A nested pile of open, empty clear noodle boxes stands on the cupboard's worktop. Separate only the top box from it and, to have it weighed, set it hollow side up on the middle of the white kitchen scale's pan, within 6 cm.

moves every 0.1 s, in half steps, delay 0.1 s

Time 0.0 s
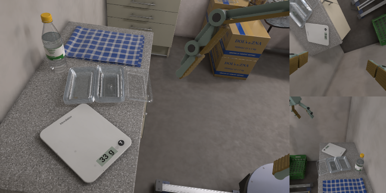C547 R538562300455589492569528433176e639387318

hold
R500502511503498501500
R500506525506494500500
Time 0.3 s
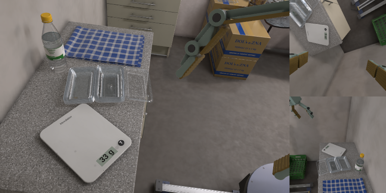C547 R538562300455589492569528433176e639387318

R503512550511488500500
R502518573517482500500
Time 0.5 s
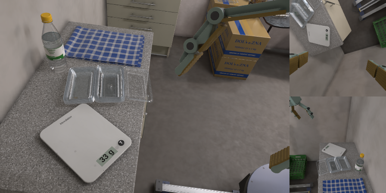C547 R538562303455589493571530436176e639387319

R502524590522476501500
R503530601526474502500
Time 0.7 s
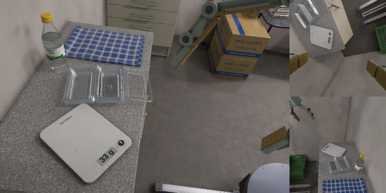C547 R538564311455589495575535444176e638388321

R504536602526472502500
R504538602526472502500
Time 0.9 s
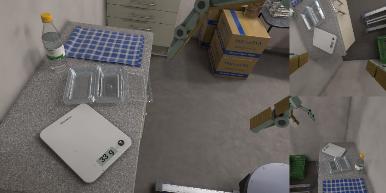C547 R537566321455589499580539455176e636388325

R501538599525472500500
R500536597525472500500
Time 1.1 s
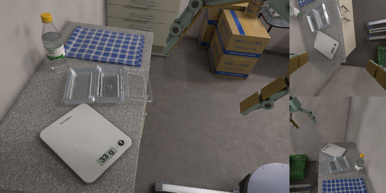C547 R537569331455589501584543468176e633390329

R500536591525472500500
R499534587525472500500
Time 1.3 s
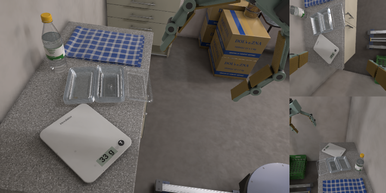C547 R537573340455589504587545481176e629391333

R497534582523472498500
R495534578523470498500
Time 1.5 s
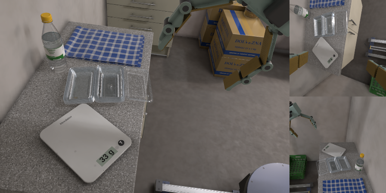C547 R537576348455589506589545494176e626393337

R493534572523470498500
R491532567523470498500
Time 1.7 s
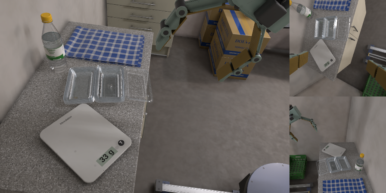C547 R536580358455589507589544511176e621397344

R490532563521470499500
R489532561521470499500
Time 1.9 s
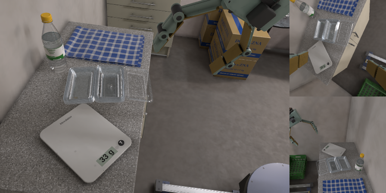C547 R535583363455589508588543521176e619398346

R489532555521468499500
R490532550521468499500
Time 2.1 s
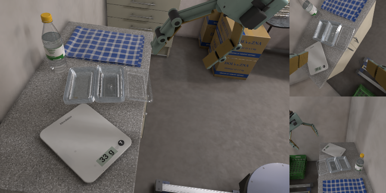C547 R534586369454588509585541534176e616401350

R489532548519468500500
R485532543519468500500
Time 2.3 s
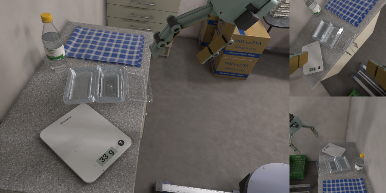C547 R533589374453588509580538547176e613404354

R484532539517468500500
R485534535517468500500
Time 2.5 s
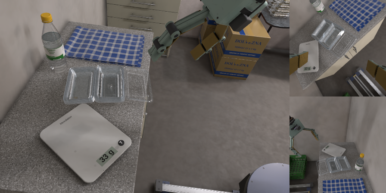C547 R531593378452587509573534559176e610407358

R485532535517468500500
R485532531517468500500
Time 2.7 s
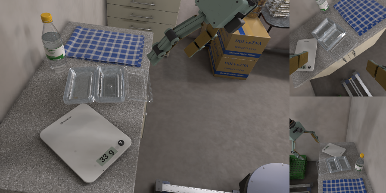C547 R530596382451587508565530569176e607410362

R482532527517468500500
R481534526515468501500
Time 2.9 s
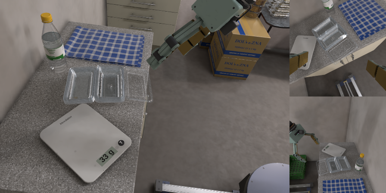C547 R528600385450586507556526578176e604413366

R480534522515468501500
R483534519515466501500
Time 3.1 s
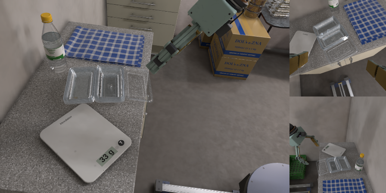C547 R526603387449586506546521586176e601417369

R480534515516466503500
R481534513514466504500
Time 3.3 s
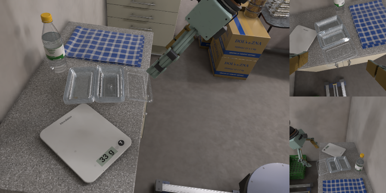C547 R524607389449586504534516592176e598420373

R481534511514468504500
R480534509514466504500
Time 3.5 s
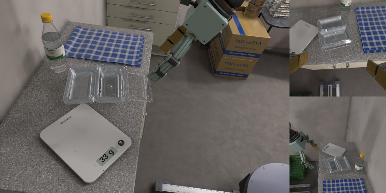C547 R521611391447585501520511597176e595426377

R479534505514468504500
R480532503512470504500
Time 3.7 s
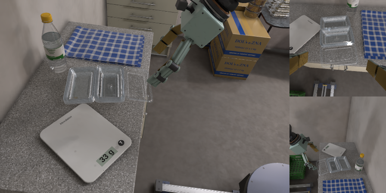C547 R520614391446584500510507599176e593428379

R481524500510476503500
R487518500507482502500
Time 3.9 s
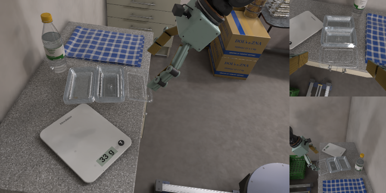C547 R517618392446584497498502600176e590433382

R494510500503490503500
hold
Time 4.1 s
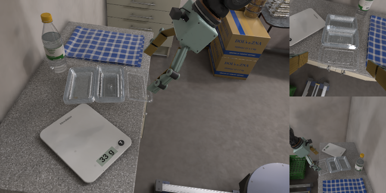C547 R516619391445584496494500600176e589433382

hold
R500500500500500500500
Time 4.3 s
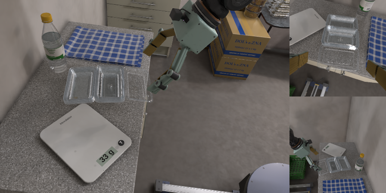C547 R516619392445583496493500600176e589434383

hold
hold
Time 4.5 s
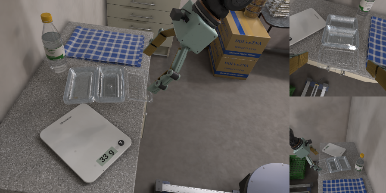C547 R516619392445583496493500600176e589434383

R494508500
R484520503
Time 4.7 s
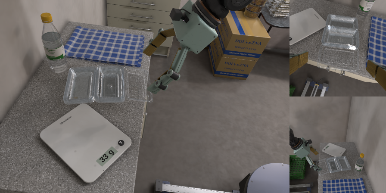C547 R516619392445583496493500600176e589434383

R470538504500498500500
R460550506500496500500
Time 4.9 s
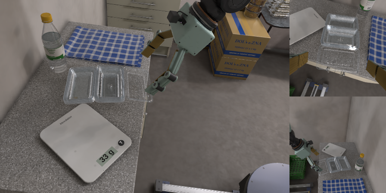C547 R514622392445583496493500600176e588436383

R459552504
R468546500
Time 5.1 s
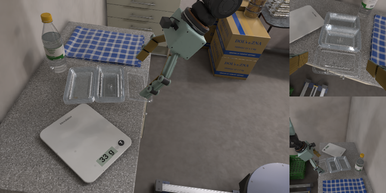C547 R509628392445584494491501600176e584441385

R478534499
R482526498
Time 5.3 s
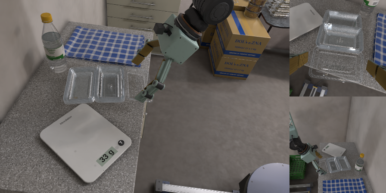C547 R506632392445584494491501600176e580446385

R489518498
hold
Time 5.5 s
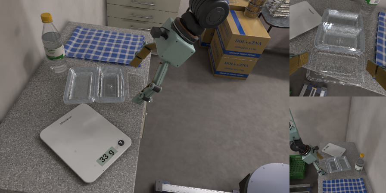C547 R505635392445584494491501600176e578449385

R498500501
hold
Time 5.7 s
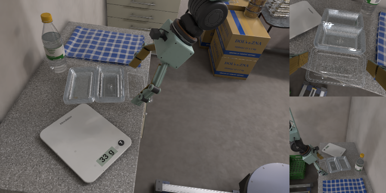C547 R504635392445583495491500600176e578450385

R500500500502500499486
hold
